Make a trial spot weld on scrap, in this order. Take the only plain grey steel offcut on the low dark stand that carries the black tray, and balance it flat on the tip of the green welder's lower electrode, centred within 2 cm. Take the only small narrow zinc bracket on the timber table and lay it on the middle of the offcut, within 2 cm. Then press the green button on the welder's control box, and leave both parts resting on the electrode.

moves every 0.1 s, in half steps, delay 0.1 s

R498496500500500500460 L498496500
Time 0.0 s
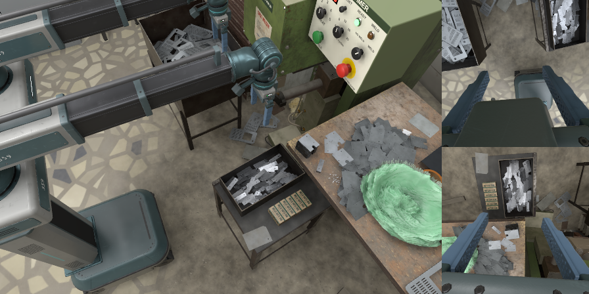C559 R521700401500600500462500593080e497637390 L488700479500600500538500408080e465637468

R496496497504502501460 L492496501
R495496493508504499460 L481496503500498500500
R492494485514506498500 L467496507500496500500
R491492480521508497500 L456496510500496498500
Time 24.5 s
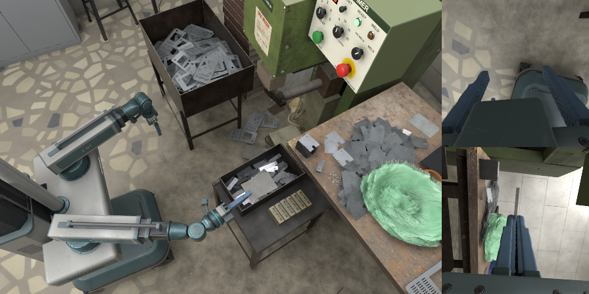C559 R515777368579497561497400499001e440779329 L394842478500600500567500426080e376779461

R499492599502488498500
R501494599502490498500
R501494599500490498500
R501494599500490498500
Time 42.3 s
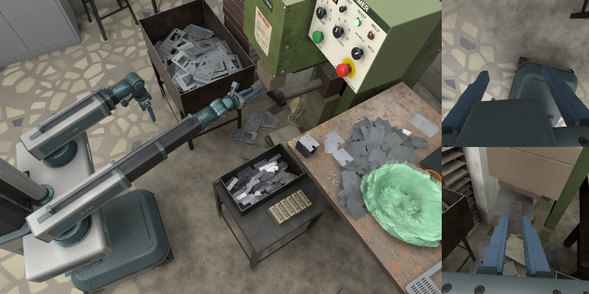C559 R523772483561540568574500433019e466746424 L394809478500600500567500426080e376746461

R505498507
R512502516498500502500
R519506525497500504500
R522504528497500504500
R522502526
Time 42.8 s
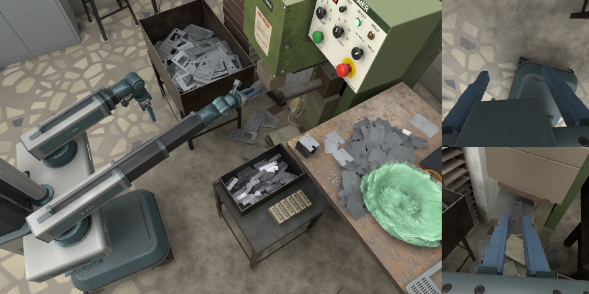C559 R526773486561542568574500433019e469746427 L394809478500600500567500426080e376746461

R521502523498500502500
R519500521
R515498518
R512498514498500500500
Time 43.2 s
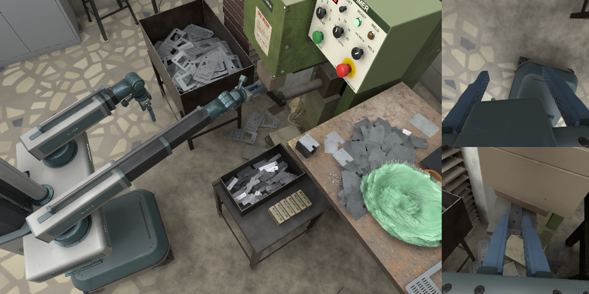C559 R531774492560544567574500433019e474746433 L394809478500600500567500426080e376746461

R510500512
R507502509498500502500
R503502505
R500500500500500502500
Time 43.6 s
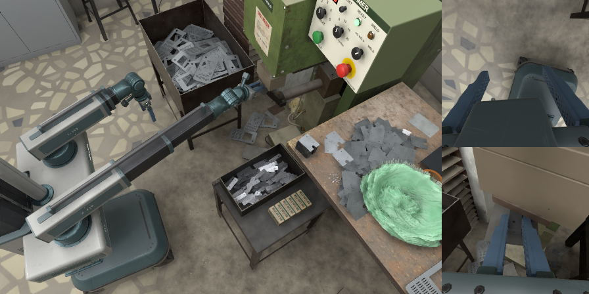C559 R533775495560545566574500433019e477746436 L394809478500600500567500426080e376746461

R500498500
hold
hold
R498498498500498500512
hold
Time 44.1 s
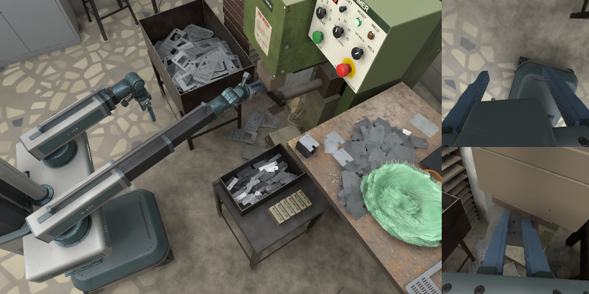C559 R534775495560546566574500433019e478746437 L394809478500600500567500426080e376746461

hold
hold
hold
hold
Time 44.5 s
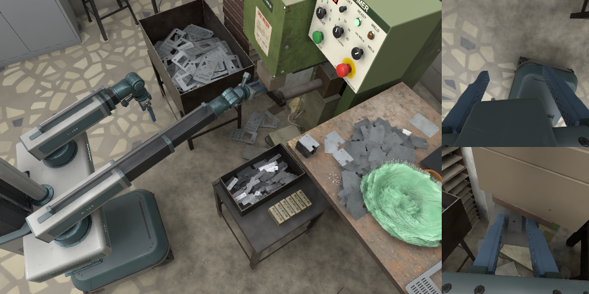C559 R534775495559546567575500434031e478746437 L394809478500600500567500426080e376746461

R491494491
R483490481502500498500
R476486474505500497500
R472484470505500497500
R465482462505500495500
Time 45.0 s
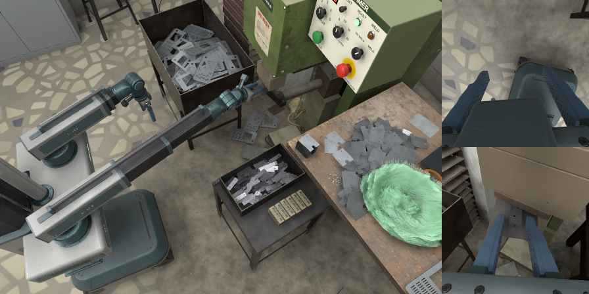C559 R531774492559544567575500434031e474746433 L394809478500600500567500426080e376746461

R460476456507500493469
R468464443512504488500
R486450431517510482500
R513438427517516478500
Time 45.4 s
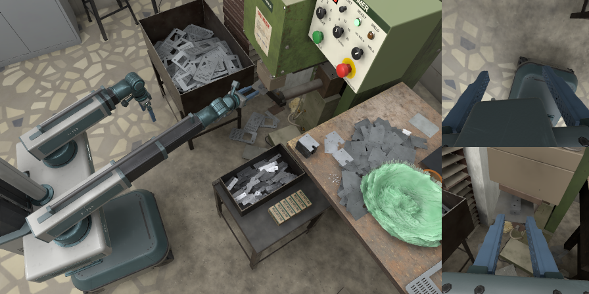C559 R523769482563537569574500433030e465746423 L394809478500600500567500426080e376746461

R535432430520518477500
R544430434520520475500
R542432437518520476500
R529448456513514482500
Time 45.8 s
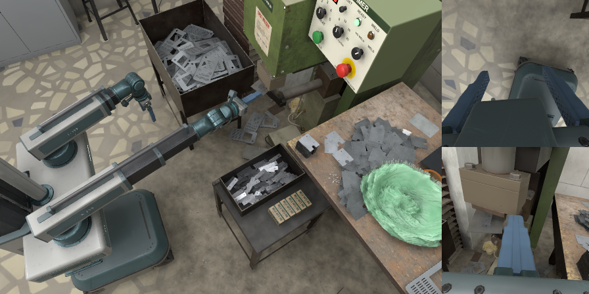C559 R531754465577513562563498422000e462746410 L394809478500600500567500426080e376746461

R518468472508508489500
R513478480505506493500
R513478482505504495500
R510478485505504493500
